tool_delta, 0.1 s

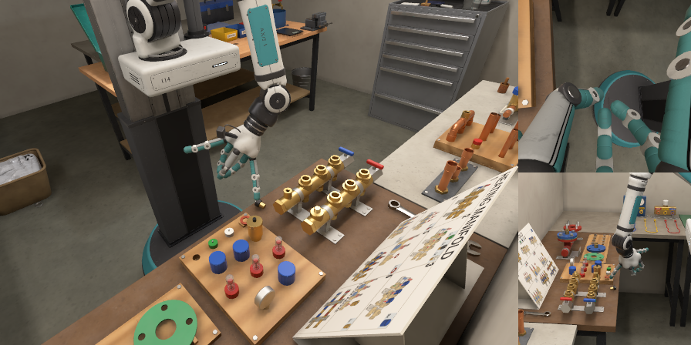R -126 510 667, -60 77 -21, 11 34 94, 15, tips 0 -15 147, 111 -36 131, 9 13 147, -9 12 147, -112 -37 129. Base. Camera 585, -3 61 79, 100 5 0

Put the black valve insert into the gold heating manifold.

R496494487491493511499t500500500i503499497m500500500r500500499l500500500 B500500500
